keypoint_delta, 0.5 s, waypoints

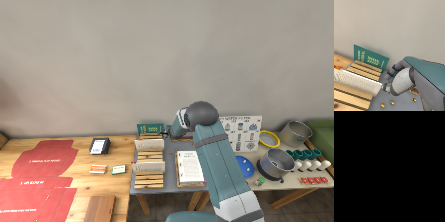R -14 824 597, -33 94 1, 14 4 99, 13, tips 16 33 124, 21 61 125, 4 60 125. Base. Camera 1028, 0 70 72, 100 0 0

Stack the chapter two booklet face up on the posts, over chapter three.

R461508514532509491520506501t500500501i500500500m500500500 B500500500
